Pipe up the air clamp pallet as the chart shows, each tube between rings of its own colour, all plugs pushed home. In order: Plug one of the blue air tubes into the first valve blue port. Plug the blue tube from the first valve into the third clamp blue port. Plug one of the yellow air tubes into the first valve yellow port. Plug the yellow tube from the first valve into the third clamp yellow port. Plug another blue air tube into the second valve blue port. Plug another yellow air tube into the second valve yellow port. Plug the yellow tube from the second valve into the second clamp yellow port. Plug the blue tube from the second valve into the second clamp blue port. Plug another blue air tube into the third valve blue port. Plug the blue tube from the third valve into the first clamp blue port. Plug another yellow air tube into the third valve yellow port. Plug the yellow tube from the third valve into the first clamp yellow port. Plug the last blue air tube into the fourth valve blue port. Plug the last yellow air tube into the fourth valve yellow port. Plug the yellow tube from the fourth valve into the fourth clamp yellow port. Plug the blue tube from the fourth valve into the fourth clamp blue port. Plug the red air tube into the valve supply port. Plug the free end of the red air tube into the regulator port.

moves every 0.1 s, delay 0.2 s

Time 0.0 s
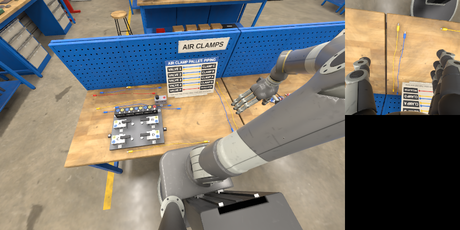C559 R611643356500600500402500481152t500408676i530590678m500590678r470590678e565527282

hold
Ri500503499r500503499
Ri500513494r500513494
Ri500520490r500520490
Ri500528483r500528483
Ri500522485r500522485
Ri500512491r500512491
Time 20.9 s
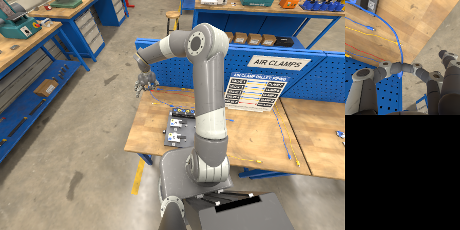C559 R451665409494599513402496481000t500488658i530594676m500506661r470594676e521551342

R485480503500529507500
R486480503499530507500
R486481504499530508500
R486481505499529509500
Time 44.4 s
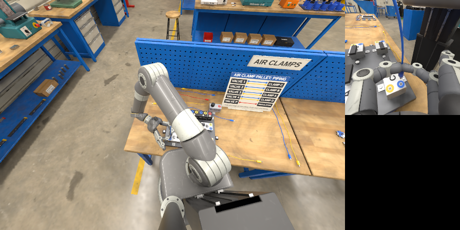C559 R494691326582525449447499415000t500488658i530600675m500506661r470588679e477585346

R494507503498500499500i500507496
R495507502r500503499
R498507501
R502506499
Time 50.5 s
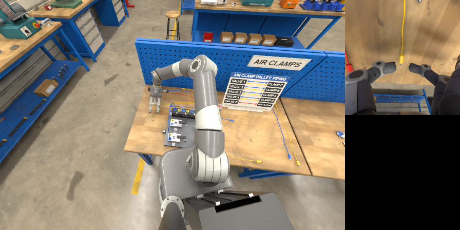C559 R457713416480598494501494400027t500474658i530625657m500524660r470625657e530590364

R503506499500501500500
R506512499
R507517499501501500500
R508519499501502500500
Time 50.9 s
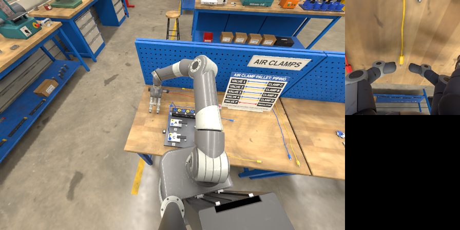C559 R458715416480598494500494400027t500474658i530625657m500524660r470625657e531591365

R506516499
R502511500
R500505500
hold
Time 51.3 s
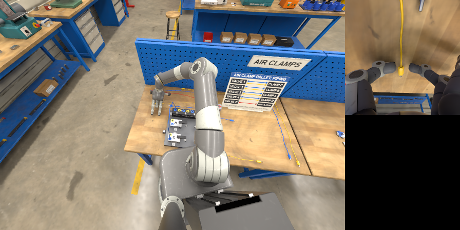C559 R461722416480598495498495400026t500474658i530625657m500524660r470625657e531594365

hold
Rt500502501m500496500
Rt500503501m500495500
Rm500495500
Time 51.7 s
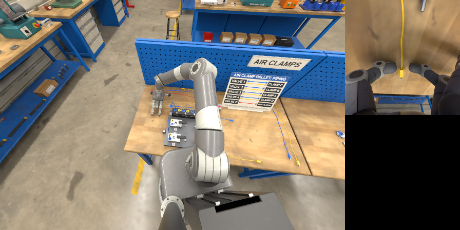C559 R461723416480598496498496400025t500475657i530625657m500523660r470625657e531594365

Rt500503501m500495500
Rt500503501m500495500
Rt500503501m500495500
Rt500503501m500495500
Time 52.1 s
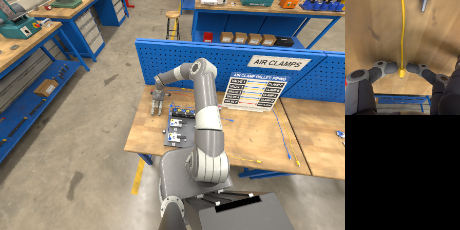C559 R461723416480598496498496400016t500478657i530625657m500517660r470625657e531594365

Rt500503501m500495500
Rt500504500m500495500
Rm500495500
Rt500504501m500495500
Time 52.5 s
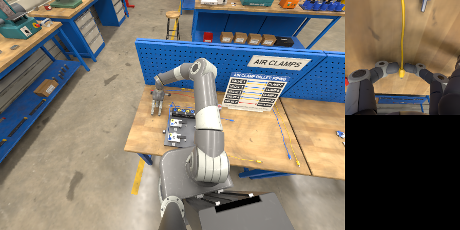C559 R461723416480598496498496400006t500482657i530625657m500511660r470625657e531594365

Rt500504501m500495500
Rt500504501m500495500
Rt500499500m500499499
Rt500509495i500496504m500484490r500496503
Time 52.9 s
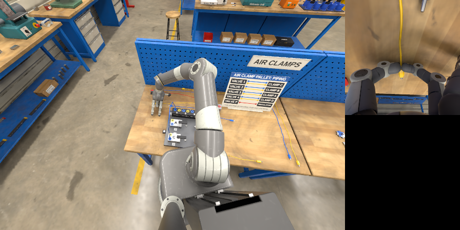C559 R461722416480598496498496400000t500485658i530625657m500507661r470625657e531594365

Rt500518488i500493506m500471477r500493506
Rt500524483i500493506m500464467r500493506
R500502499i500492506m500465468r500492506
Rt500523484i500492506r500492506
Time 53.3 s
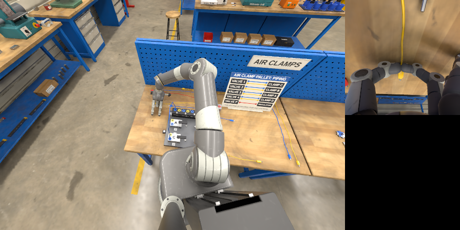C559 R461723416480598496498495400000t500487656i530621661m500505659r470619661e531594365

Rt500522485m500466470r500492506
Rt500520487i500492506m500468474r500492505
R499502500t500518488m500470476r500492505
Rt500517490i500492506m500473480r500493504
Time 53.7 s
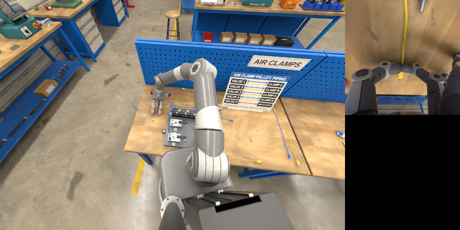C559 R461723416480598495498494400000t500487656i530618662m500505659r470610668e531595366

Rt500515491m500475482r500494503
Rt500513493m500478485r500498501
Rt500511494i500492505m500481488r500502499
Rt500509495i500494504m500485490r500505497
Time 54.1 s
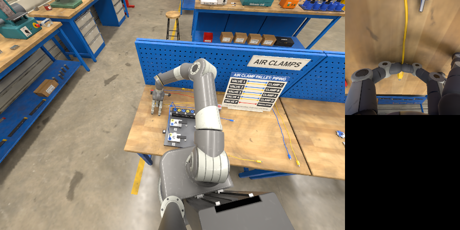C559 R461723416480598495498494400000t500487657i530617663m500505660r470602673e531595366

R499497501t500507497m500488493r500506496
R499490501t500505498m500491495r500506496
R500481500t500503499i500498501m500494497r500507496
R500475499i500502498r500507496
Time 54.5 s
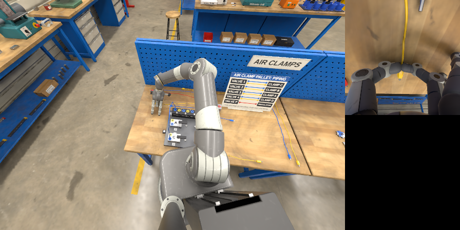C559 R461721416480598495498494400000t500486658i530613666m500506661r470608669e531593365

R500477500t500504498i500503498
R500484500
R500492501r500501499
R500497500
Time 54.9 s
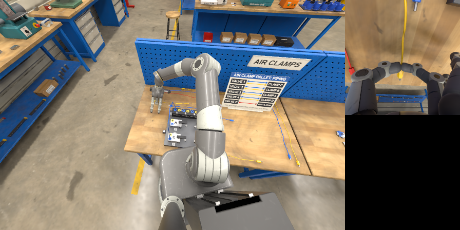C559 R461711416480598496498495400000t500486658i530615665m500506661r470615665e533586363

hold
R500500500
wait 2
R499491500
R498482500
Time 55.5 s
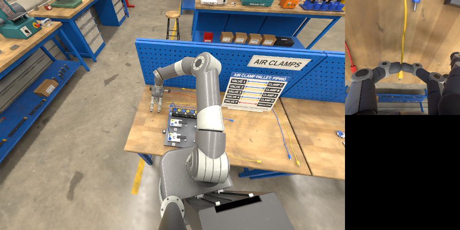C559 R461711416480598496498495400000t500486658i530615665m500506661r470616664e533586363

R496476500
R494475500500501500500
R492475501500506499500
R491475500500513499500
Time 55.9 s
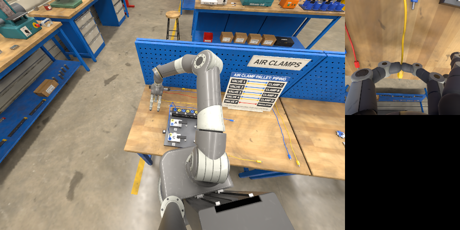C559 R459703416480598496498495400000t500486658i530615665m500506661r470616664e533580361

R489473500501520499500i500501500
R487471500501525499500i500501499
R485471500500528500500
R485472500500529501500i500503497r500501499
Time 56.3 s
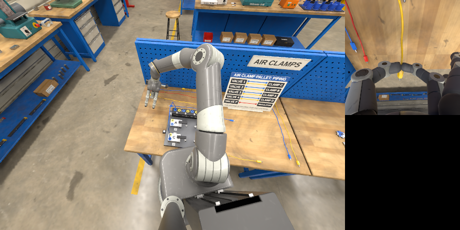C559 R455691416481598501474496403000t500486658i530616664m500506661r470616664e528570356

R486474500500530502500
R486475500500530503500
R486477500499530504500i500507494r500501499
R487478500499530504500r500501499
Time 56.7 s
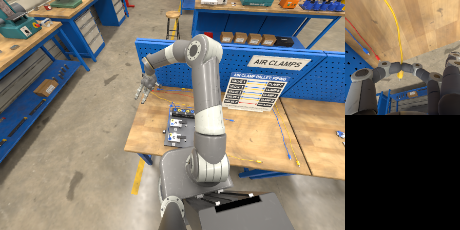C559 R448679416481598510434495425000t500486658i530614666m500506661r470617663e521559349

R488479500499530505500
R487479500499529506500
R487480500499529507500
R488480501499529507500
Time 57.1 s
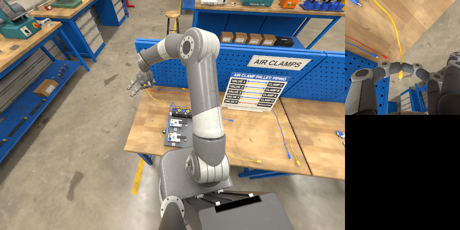C559 R443669416481596518408488462000t500485658i530615665m500506661r470617663e515552342

R488480500498529508500
R488480500498529509500
R489481501498529509500
R488482500498528510500
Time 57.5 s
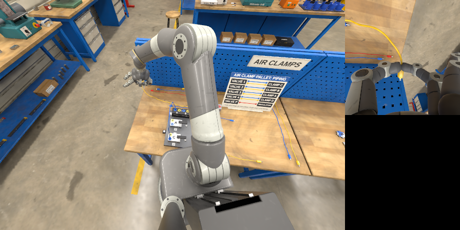C559 R437660417479595524403476506000t500485658i530615665m500506661r470618662e510547335

R488481500498528511500
R488481500497528511500
R488481500497528512500
R487483500496527512500
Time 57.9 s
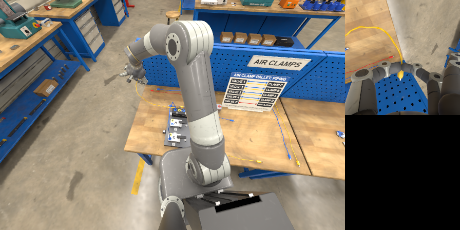C559 R432652417476592531420463548000t500485659i530615665m500506661r470618662e505543329

R487482500496527513500
R486483501496527513500
R485483501496526514500
R484483500495526515500
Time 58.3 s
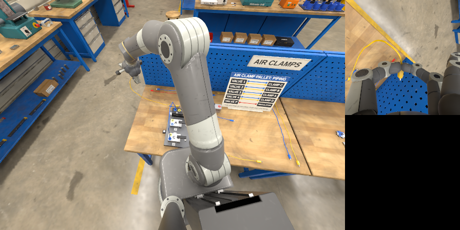C559 R426644417473589536455455577000t500485659i530615665m500506661r470618662e501540323

R484483501494526515500
R483483501494525515500
R481484500494525516500
R479484500494524517500
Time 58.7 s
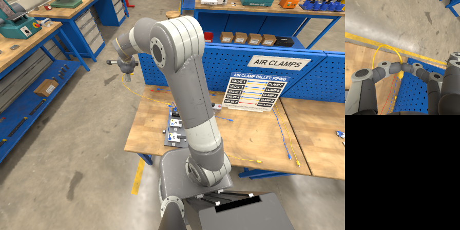C559 R418636418469586540500458591000t500485659i530615665m500506661r470618662e497539319

R478484501493523517500
R477485502492523517500e492502497
R477487502492521517500
R477488501493518516500m500492495
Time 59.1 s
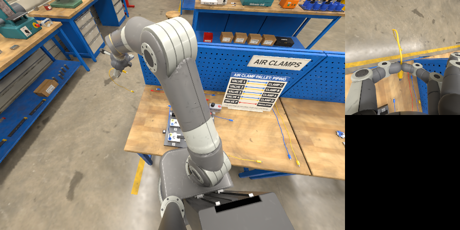C559 R409629418463582544543473586000t500485659i530615665m500506661r470618662e493539316

R478489501494515513500t500505497i500505496r500500501
R479491501495511510500t500506497m500491495r500499501
R477491501497506506500i500504497m500490494r500498502
R477491502t500507496r500500499
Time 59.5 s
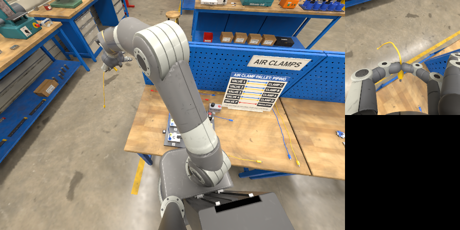C559 R398624419458578546568494573000t500485659i530616664m500506661r470619662e489541316

R478493501i500501499m500489493r500504497
R481494501501500500500i500499500m500488492r500504497
R489496501t500508495i500498502m500487492r500502498
Ri500495504m500486491r500499501
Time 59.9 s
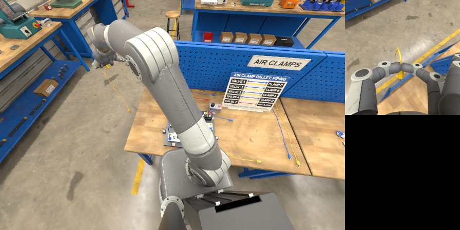C559 R389621419457578546571498571000t500485659i530619662m500506661r470615665e483545316

Rt500509495i500492506r500498502
Ri500495504m500485490r500495503
Rt500510494i500497502r500497502
R504499499i500498501m500484489r500499501
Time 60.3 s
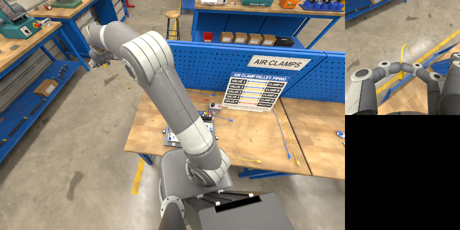C559 R387620420457577546571498571000t500486659i530612667m500506661r470616665e482545316

R512497498t500511494i500499500m500483489r500503498
R523493497t500511493i500497502m500482488r500502498
R534490496i500495503
R544487495t500512493i500493504m500481487r500499500
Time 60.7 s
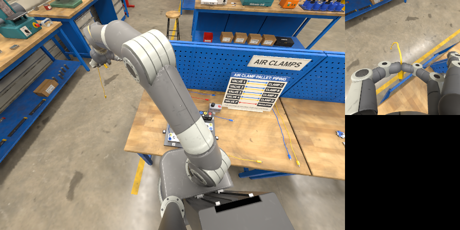C559 R390619419457577546571497571000t500486659i530610668m500506661r470611668e486542315

R553485494t500512492i500495503m500480486r500494503
R559484493499500500500t500513492i500496502r500492505
R561485493i500497501m500479485r500493504
R562488494t500514491i500499500r500495502
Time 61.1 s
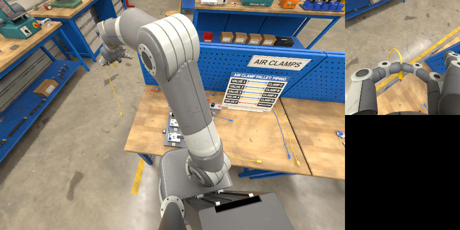C559 R411613417456577547571497571000t500486658i530604672m500506661r470607670e501532308

R562491496m500478484r500499500
R562493497i500503499m500477484r500502499
R563496498t500515491i500503498m500476483r500504498
R564501499t500515490i500503498m500476482
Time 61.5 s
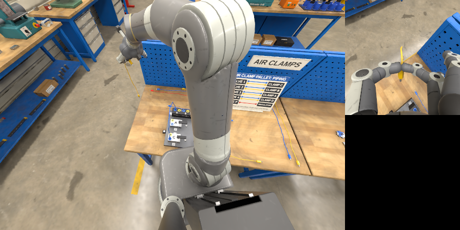C559 R438608414456577547571498571000t500486658i530602673m500506661r470602673e516525299

R563504501t500516490m500475482r500502499
R562508502499499499500t500516489m500474481
R562511503499497499500t500517489i500500501m500474480r500499500
R561515503498495498500i500499501m500473479
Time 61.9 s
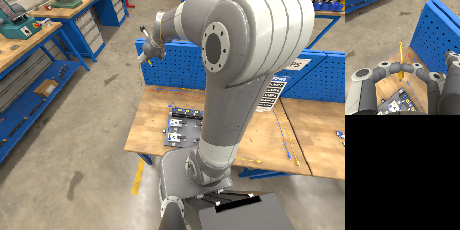C559 R466609414456577546571498571000t500486659i530605671m500506661r470605671e524522293

R561519503498492498500t500518488
R559522503497490497500m500472478
R558526504497489496500i500499500
R555529504497488496500t500519487m500471477r500500501
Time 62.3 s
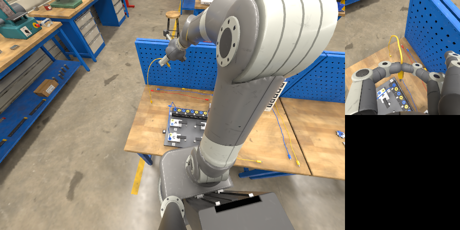C559 R493616415454579540564498577000t500487659i530604672m500506661r470604671e529524298

R555532503497487496500i500499500m500470476r500499501
R553533503497487496500
R552535502497487495500t500520486i500499501m500469475r500498501
R551537502498487495500i500499501m500469474
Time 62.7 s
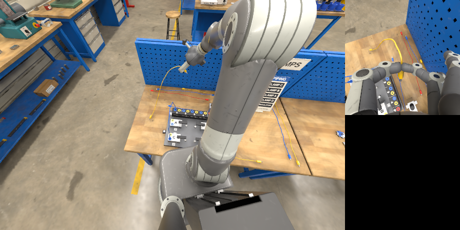C559 R518630417452583528548498588000t500487659i530603672m500506661r470604672e537529312

R550538501498486495500t500521485i500498501m500468473r500499501
R549539500498487495500r500498501
R547540500499487495500m500467472
R546541499499488495500t500522484i500499501r500498501
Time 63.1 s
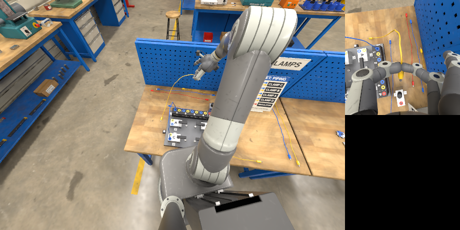C559 R541646417454587515528499596000t500487658i530601673m500506661r470602673e547539326

R545543498499489496500i500499501m500466471
R543544497500490497500i500498501m500465470r500499501
R542545496500491497500t500523483m500465469r500498501
R536542494500493498500i500498501
